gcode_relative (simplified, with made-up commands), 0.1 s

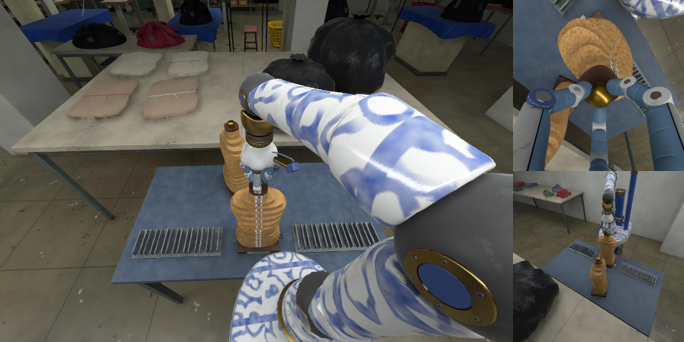R 348 95 384, 0 0 -100, -28 96 0, 21, tips 0 -17 147, 18 8 146, -16 11 146. Base. Head -7 49. Camera 17 141 807, 66 -8 -75, -12 -99 0

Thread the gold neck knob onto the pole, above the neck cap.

G91 G1 X-0.3 Y-0.1 Z-0.1 A-0.1 B0.0 C-11.7 S6.6
